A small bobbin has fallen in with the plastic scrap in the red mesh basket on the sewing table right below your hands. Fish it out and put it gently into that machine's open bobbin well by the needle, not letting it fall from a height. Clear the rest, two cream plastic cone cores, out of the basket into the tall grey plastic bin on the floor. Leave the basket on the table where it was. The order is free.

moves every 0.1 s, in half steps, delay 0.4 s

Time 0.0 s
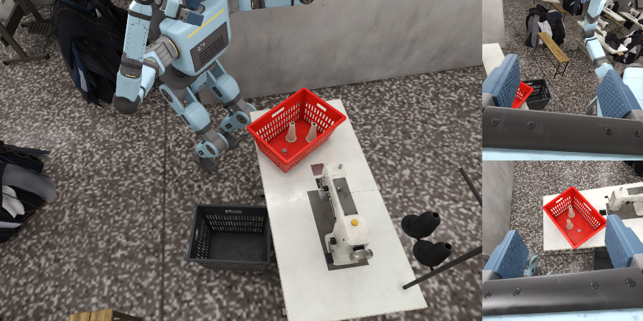C557 R455643486586550514516499401094e374707451 L522641595455507411411489544094e571731660

hold
R503502500
R516508501503502503500
R537518499506504505500
R562532498510506510500e521496501
R586546499512510514500e528494502
R602562500515512517500e538492503
R618580503518514519500e547496503
R629600503518518522500e554496504
R635620506515522525500e557496507
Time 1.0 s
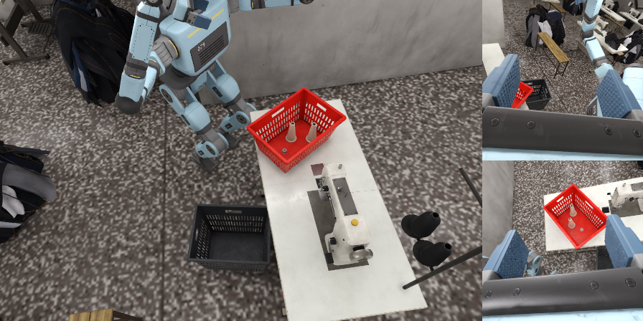C557 R463647486584553514514504401094e377707451 L522641595455507411411489544094e571731660

R635640509514524526500e563496509
R630658510511526527500e565498512
R619672510509528525500e567502513
R604684510506528525500e567502516
R589690507502528524500e567500519
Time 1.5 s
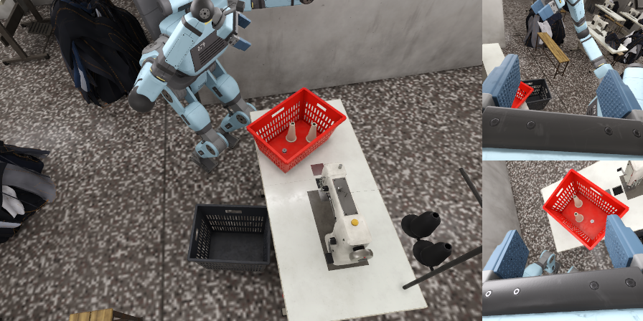C557 R496672486574567510495520402094e391705452 L522641595455507411411489544094e571731660

R571690503498528523500e567502522
R551686501495526520500e562504522
R534676496492522517500e556504522
R521662492492520514500e555504524
R508646488491518513500e546506521
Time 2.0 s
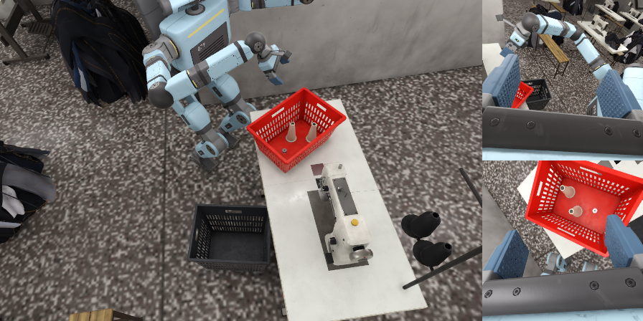C557 R525715489558582501468523408094e410705457 L522641595455507411411489544094e571731660

R500626486489516512500e542506520
R495606485492512509500e535502519
R494584486493508507500e529504516
R491560489493506504500e520504511
R493540493494504503500e514502508
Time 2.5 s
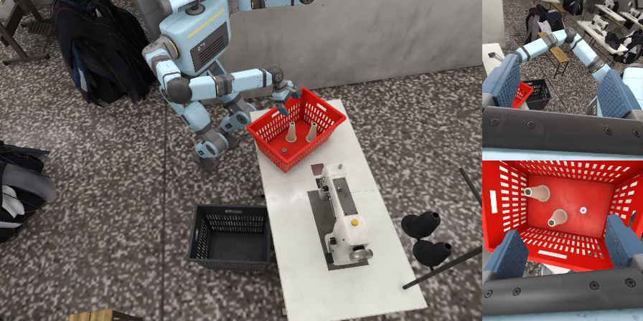C557 R537768487540590483444509418094e425707463 L522641595455507411411489544094e571731660

R496520496e509500505
R499506499500502500500
hold
hold
R499516501500500500460
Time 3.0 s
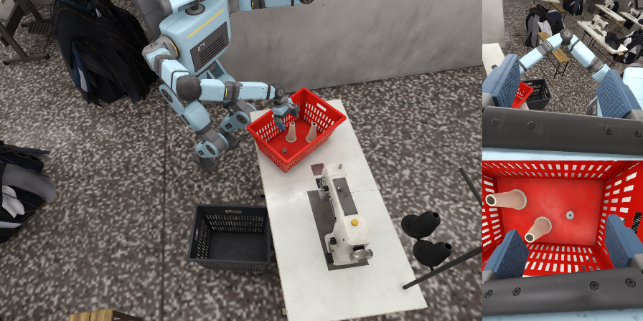C557 R535790484533591474437500422094e433708466 L522641595455507411411489544094e571731660

R496534502500500500460
R494558503500500500460
R493576504
R492588506500500500474e521544504
R492592506e520542505
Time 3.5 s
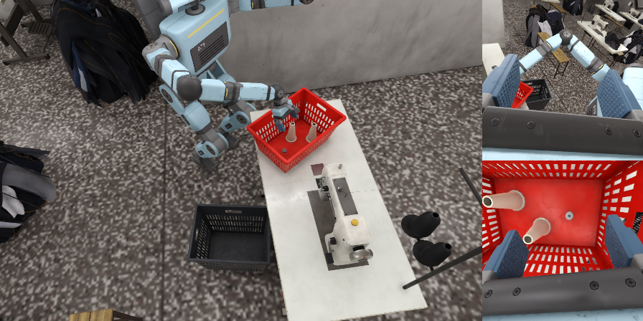C557 R535792484532591474436500423094e433709466 L522641595455507411411489544094e571731660

R492592506500502500500e513564498
R495592506e505582494
R497590500
R503582497
R504562498
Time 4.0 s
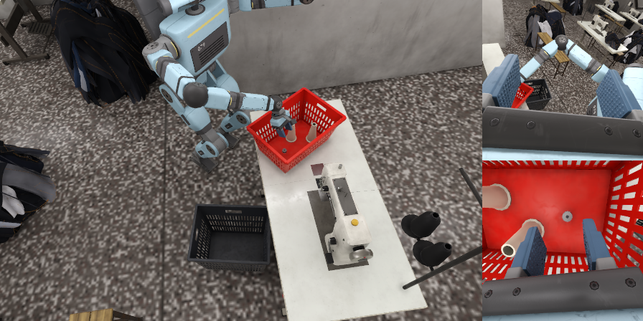C557 R533813485532591474436500423047e437719467 L522641595455507411411489544094e571731660

R503542497
R501520496500502500500
hold
hold
hold
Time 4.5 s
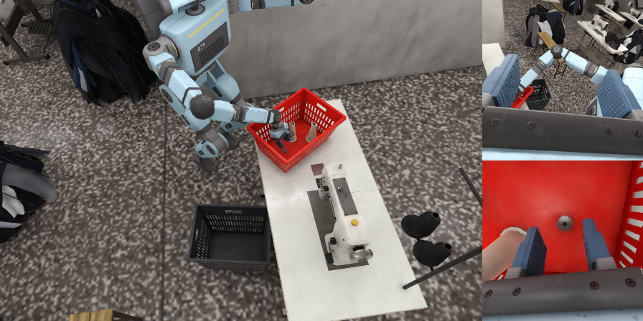C557 R532836485532591473436500423047e440737467 L522641595455507411411489544094e571731660

hold
R504516498
R508532494500500500497
R510540495
R510538495e515522514
R504532496500500500497
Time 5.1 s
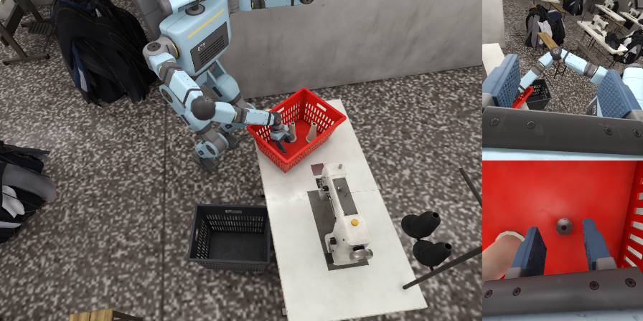C557 R533838485532591473435500424047e441739468 L522641595455507411411489544094e571731660

R501524499
R501512501
R500504500
hold
R500500500500500500497
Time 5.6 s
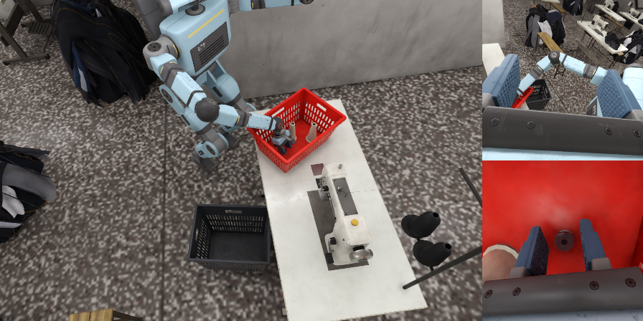C557 R535848483531591473435500424041e444746471 L522641595455507411411489544094e571731660

hold
R500500500500500500497
hold
R500500500500500500497
hold
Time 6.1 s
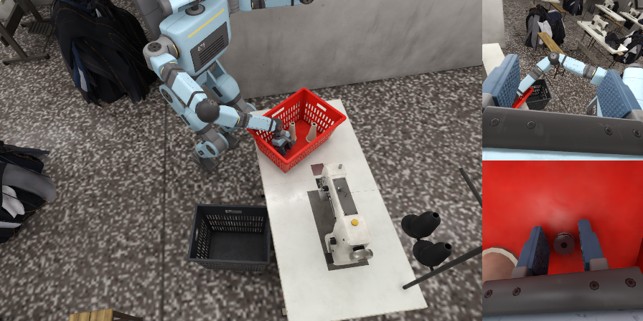C557 R535849483531591473435500424038e444747471 L522641595455507411411489544094e571731660

R500500500500500500497
hold
R500500500500500500497
hold
R500500500500500500497
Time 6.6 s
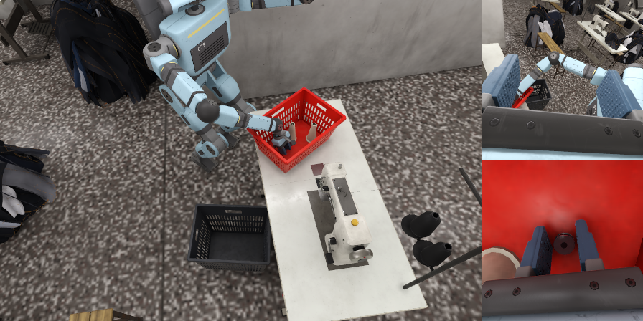C557 R535849483531591473435500424032e444747471 L522641595455507411411489544094e571731660

hold
hold
R500500500500500500497
hold
hold
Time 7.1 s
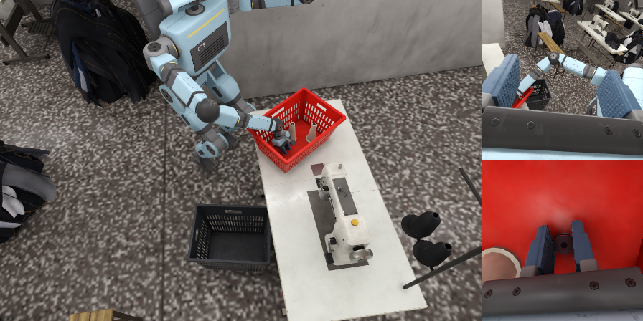C557 R535849483531591473435500424024e444747471 L522641595455507411411489544094e571731660

R501480499
R500456497499498499500
R503430491497494497500
R505412483496488496500e478440479
R508404471494482492500
R510404463491478489500e461438474
R513406454491472486500e460442476
R513408449491470483500e453448475
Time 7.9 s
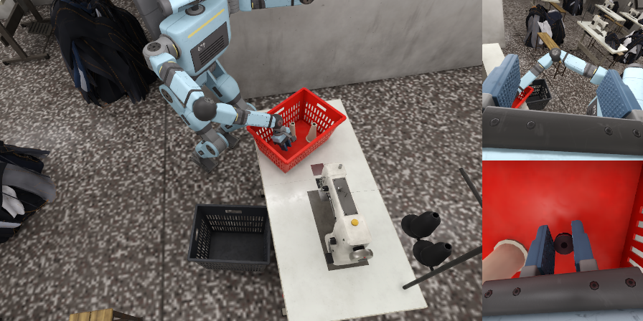C557 R535838482534590473438500422024e442742469 L522641595455507411411489544094e571731660

R512410446491470483500
R515414446491470483500
R518416443492470482500
R516418439494470480500e457470484
R518420434494470480500
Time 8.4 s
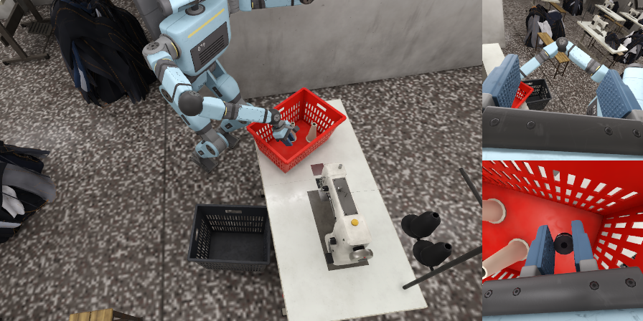C557 R538811470551582476459499409024e431725462 L522641595455507411411489544094e571731660

R518420432494470480500
R518424429494472480500
R517428426494472480500
R519432424497472480500
R519434422497474480500
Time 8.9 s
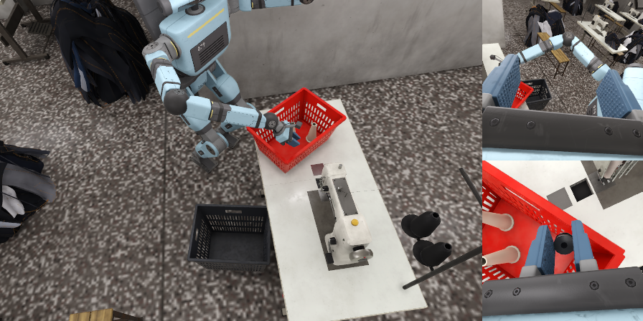C557 R543788453570570488487497401024e419717457 L522641595455507411411489544094e571731660

R519434424495474479500
R518438429497476480500
R514454444498480484500
R509470464498486487500
R507484484498492493500
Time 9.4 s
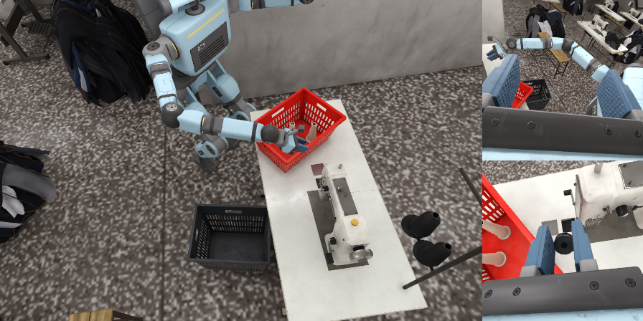C557 R548768432583556506511493401024e412732453 L522641595455507411411489544094e571731660

R501496496500498497500
hold
hold
hold
R500504500 L500504500
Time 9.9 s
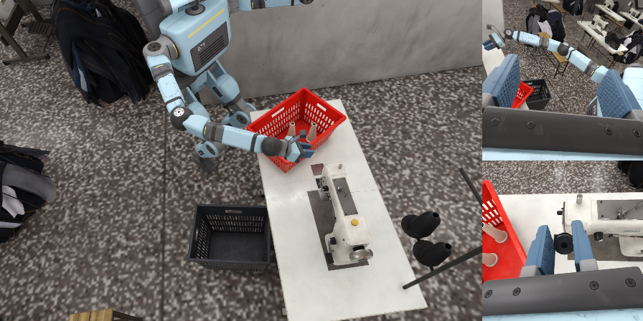C557 R550758421587546517524490404024e419740456 L522641595455507411411489544094e571731660

R500512500e500510500 L500512500e500512500
R500520500e500520500 L500520500e499520499
R501528501e500528500 L501528499e500528497
R503534500e500532500 L501534499e500532500
R500542500e503538500 L500540500e499540501
R500548500e500546500 L500548500e500548503
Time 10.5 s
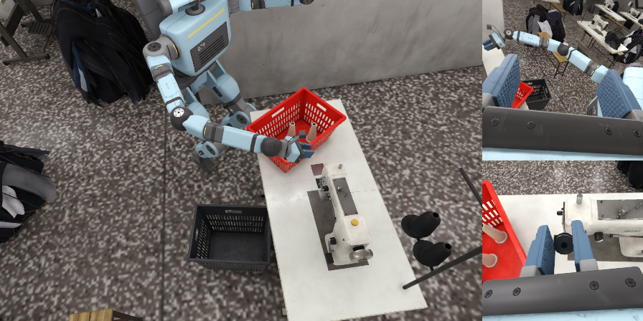C557 R550760421587546517524490403024e419741456 L522642595455507411411489544094e571732660

R500550500e500548500 L500550500e500550503
R500548500e500546500 L500548500e500548500
R500540500e500542500 L500542500e500542500
R500540500e500542500 L500542500e500542500
R500542500e500544500 L500542500e500542500
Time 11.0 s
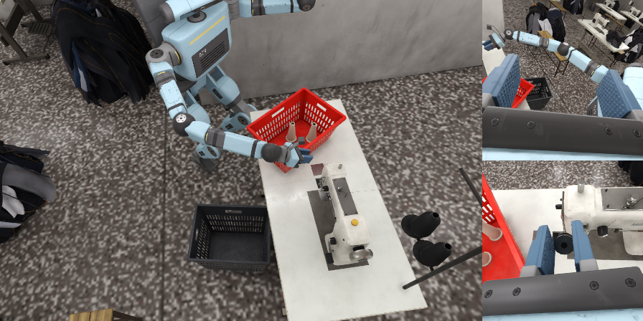C557 R550770421587546517524490403024e419751456 L522653595455507411411489544094e571742660

R500544500e500544500 L500542500e500542500
R500540500e500540500 L500538500e500538500
R500536500e500536500 L500536500e500536500
R500540500e500540500 L500540500e500540500
R500542500e500544500 L500544500e500544500
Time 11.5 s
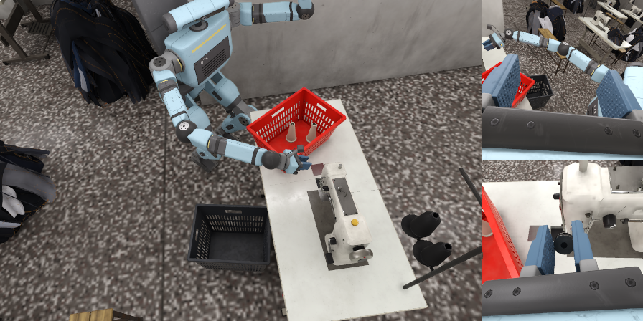C557 R550782421587546517524490403024e419764456 L522664595455507411411489544094e571755660

R500540500e500542500 L500542500e500542500
R500538500e500536500 L500538500e500538500
R500538500e500536500 L500536500e500536500
R500540500e500540500 L500540500e500540500
R500542500e500542500 L500542500e500542500
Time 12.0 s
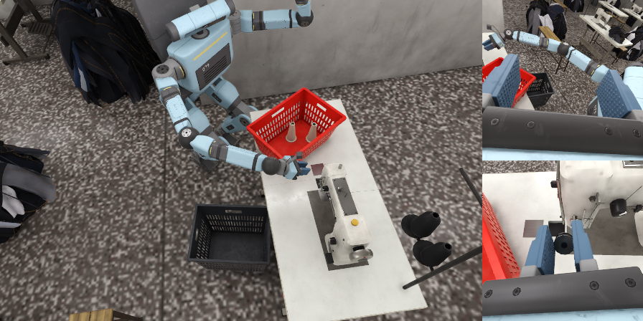C557 R550794421587546517524490403024e419776456 L522677595455507411411489544094e571767660

R500536500e500538500 L500536500e500536497
R500536500e500536500 L500536500e500536500
R500538500e500536500 L500536500e500536500
R500542500e500540500 L500540500e500540500
R500534500e500536500 L500536500e500536500
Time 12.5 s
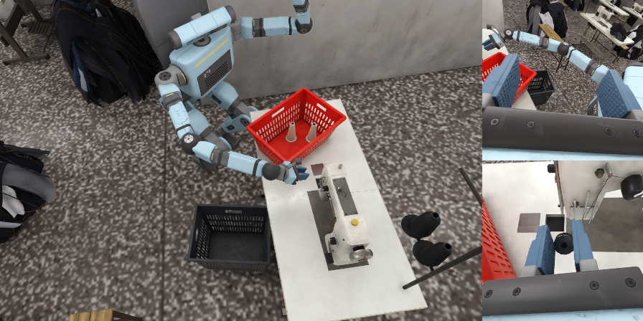C557 R550806421587546517524490403024e419787456 L522688595455507411411489544094e571778661

R500532500e500534500 L500534500e500534500
R500536500e500538500 L499538501e500538500
R500542500e500542500 L500542500e500542500
R500540500e500538500 L501538499e500538500
R500532500e500532500 L500532500e500532500
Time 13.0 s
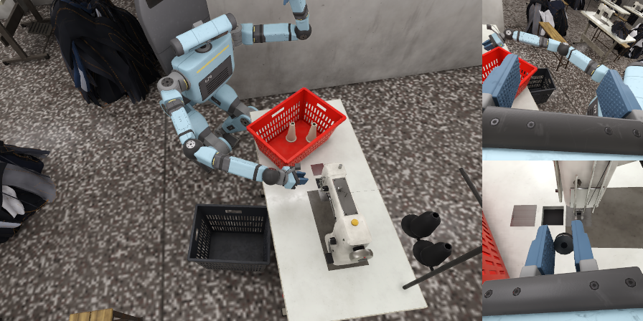C557 R550816421587546517524490403024e419797456 L522698595455507411411489544094e571788660

R500532500e500534500 L499532501e500534500
R500536500e500538500 L500534500e500534497
R500532500e500534500 L501530499e498532496
R500522500e500526500 L500524500e498524496
R500514500e500518500 L499516501
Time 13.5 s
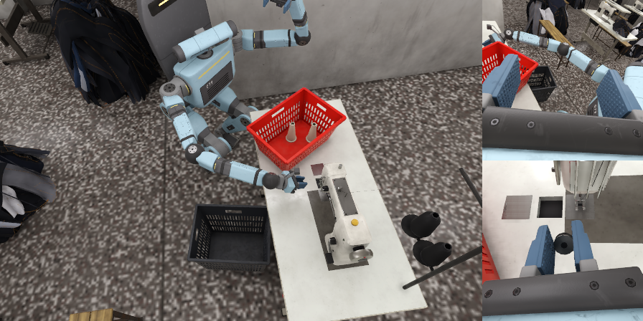C557 R550826421587546517524490403024e419807456 L522709595455507411411489544094e571798660

hold
hold
R507506510 L500502500
R518514522
R529520533499502501500
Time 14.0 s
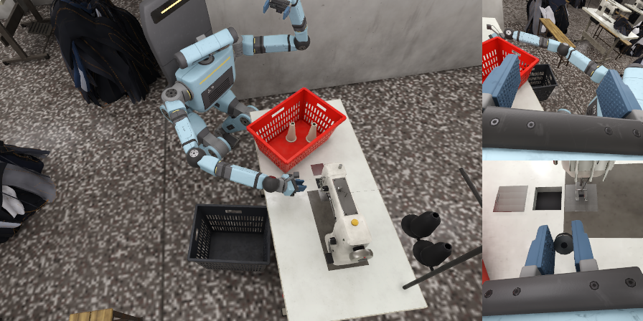C557 R550833421587546517524490403024e419815456 L522716595455507411411489544094e571806660

R538524538
R547526544
R552528544
R551526534500502500500
R545524523
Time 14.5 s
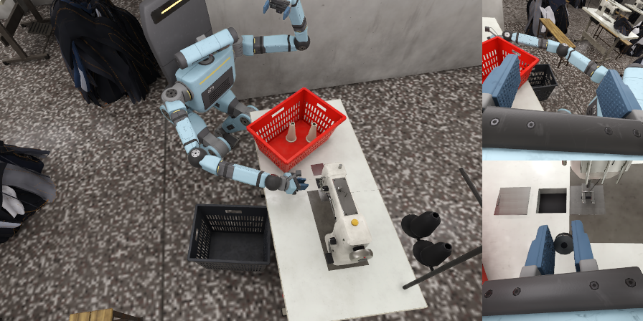C557 R554836425587546516523490403024e422816457 L522716595455507411411489544094e571806660

R537522513
R530520506
R524516503499500501500
R518516501
R514514500
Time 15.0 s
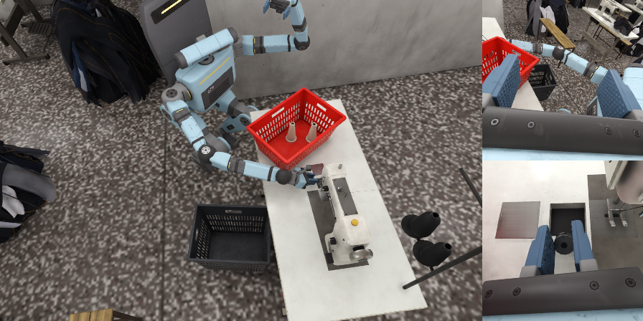C557 R567843435587546515522490403024e433819463 L522716595455507411411489544094e571806660

R511514500
R510512501
R507508498
R503504500
R501502501500500500507
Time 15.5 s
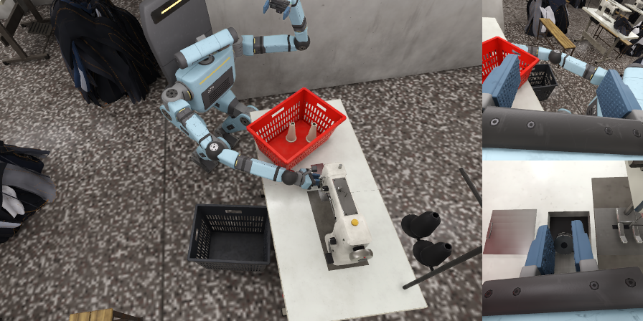C557 R574848436587547515522489403024e442822470 L522716595455507411411489544094e571806660

hold
R500500500
hold
hold
hold
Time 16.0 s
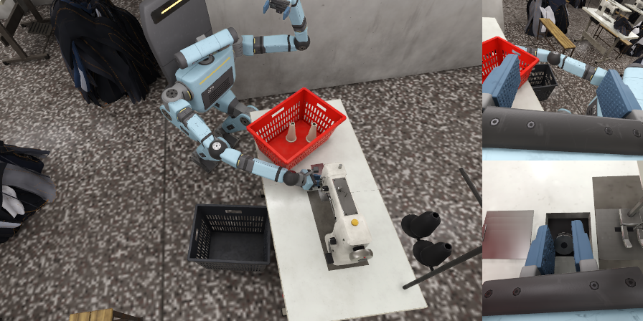C557 R575850436587547515522489403024e445822472 L522716595455507411411489544094e571806660

hold
R490488499
R476476499500500500519
R459468494500500503500
R446468488499500504500
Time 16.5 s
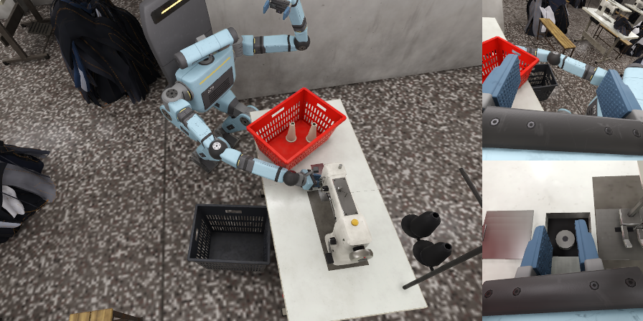C557 R575850436587547515523489403031e445822472 L522716595455507411411489544094e571806660

R433466470497498509500
R422462451495498511500
R429452441493498516500
R442440440495498517500
R459422448493500516500
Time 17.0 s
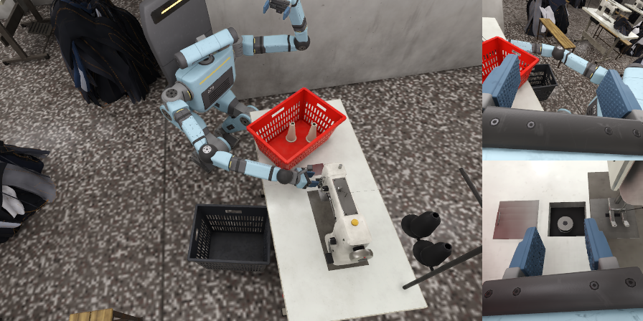C557 R567843434586549514522489403050e434818463 L522716595455507411411489544094e571806660

R475410460495502514500
R491400478496504516500
R500398494498506514500e531426526
R506402520498508514500
R508412541498512514500
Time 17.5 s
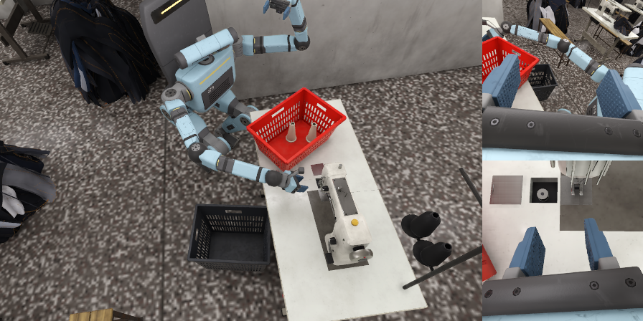C557 R549825419578562512525487404050e423806457 L522716595455507411411489544094e571806660

R511428565499514513500
R511444582500514511500
R511458593502516513500
R512470599502516513500
R512480604503516511500
